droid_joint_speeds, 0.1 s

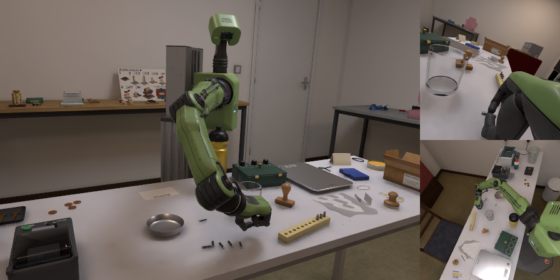R joints -48 91 51 80 72, 313 -565 767, 5 37 -93, 75 60 28, 0, tips 18 37 106, 19 53 108, 7 44 67, -10 41 60. Torso joints 536. Base. Camera 403 -1352 1196, -27 93 -24, 96 28 4

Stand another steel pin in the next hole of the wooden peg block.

[0.29, 0.00, 0.42, -0.20, -0.83, 1.00, 0.000, 0.012, -0.002, 0.005, -0.011, 0.001, 0.000, 0.000, 0.000, 0.000, 0.000, 0.000, 0.000, 0.000, 0.000, 0.00]
